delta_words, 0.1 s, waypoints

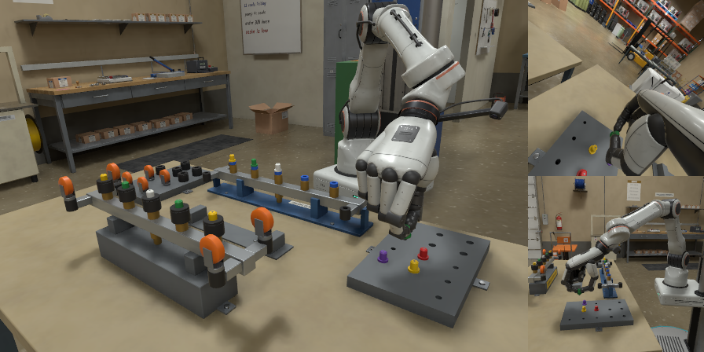R 216 307 548, -6 100 -8, -63 -9 -77, 0, tips 24 51 154, 26 79 156, 9 63 91, -14 59 81, -30 58 73. Base. Camera 402, -2 33 94, 100 5 0

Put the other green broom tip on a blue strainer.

R left 40 up 18 away 87 tipaway 1t501507496i501493497m500501499r499503498l500500499 B500500500
